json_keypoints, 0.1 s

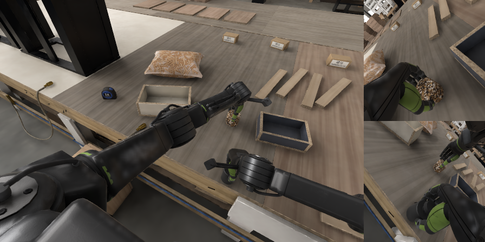R 432 36 57, 0 0 -100, 94 35 0, 42, tips 15 19 124, 21 76 125, 3 75 125, -12 70 122, -28 72 109. L 720 112 56, 0 1 -100, -98 -18 -1, 53, tips 15 -13 124, 21 -81 125, 4 -81 125, -12 -75 122, -27 -76 109. Camera 92 40 613, 61 34 -72, 49 -87 0
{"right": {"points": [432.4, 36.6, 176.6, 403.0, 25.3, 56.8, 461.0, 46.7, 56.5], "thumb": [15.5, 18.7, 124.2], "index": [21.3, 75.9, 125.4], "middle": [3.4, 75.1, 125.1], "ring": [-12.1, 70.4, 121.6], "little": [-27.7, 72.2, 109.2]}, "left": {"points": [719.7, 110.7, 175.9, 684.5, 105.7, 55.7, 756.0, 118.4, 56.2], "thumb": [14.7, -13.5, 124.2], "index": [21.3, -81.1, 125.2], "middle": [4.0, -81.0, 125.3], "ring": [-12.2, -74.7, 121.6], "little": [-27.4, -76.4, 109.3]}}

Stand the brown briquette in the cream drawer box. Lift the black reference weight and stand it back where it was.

{"right": {"points": [433.9, 37.0, 179.6, 411.5, 28.3, 59.7, 455.7, 44.6, 59.5], "thumb": [17.6, 48.7, 115.0], "index": [20.4, 57.9, 121.2], "middle": [4.4, 64.1, 122.1], "ring": [-12.1, 68.6, 121.6], "little": [-27.6, 71.3, 109.2]}, "left": {"points": [719.0, 110.6, 176.5, 690.7, 106.7, 56.4, 747.5, 116.9, 56.6], "thumb": [17.5, -32.5, 121.2], "index": [20.9, -69.1, 124.2], "middle": [4.6, -74.9, 124.3], "ring": [-12.2, -74.5, 121.6], "little": [-27.3, -76.3, 109.3]}}
